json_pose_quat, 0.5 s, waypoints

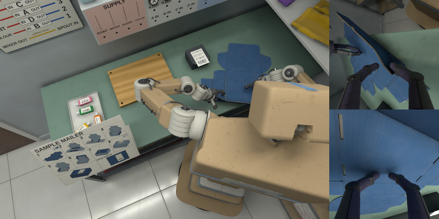R 486 -32 22, 20 29 -94, -42 89 19, 19, tips 0 -18 146, 0 18 147. L 355 136 64, 40 -51 -76, -47 60 -65, 24, tips 0 21 146, 0 -20 147. Base. Camera -218 246 1173, 35 14 -93, 27 -96 -4
{"right": {"position": [0.486, -0.032, 0.022], "rotation": [0.128, -0.201, 0.963, 0.124], "gripper": 0.019, "thumb": [0.000, -0.018, 0.146], "index": [0.000, 0.018, 0.147]}, "left": {"position": [0.355, 0.136, 0.064], "rotation": [0.112, -0.308, 0.887, -0.325], "gripper": 0.024, "thumb": [0.000, 0.021, 0.146], "index": [0.000, -0.020, 0.147]}, "base": [0.000, 0.000, 0.000]}

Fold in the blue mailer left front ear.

{"right": {"position": [0.484, -0.034, 0.012], "rotation": [0.123, -0.200, 0.963, 0.129], "gripper": 0.035, "thumb": [0.000, -0.033, 0.150]}, "left": {"position": [0.401, 0.089, 0.081], "rotation": [0.112, -0.308, 0.887, -0.324], "gripper": 0.023, "thumb": [0.000, 0.020, 0.147], "index": [0.000, -0.022, 0.147]}}
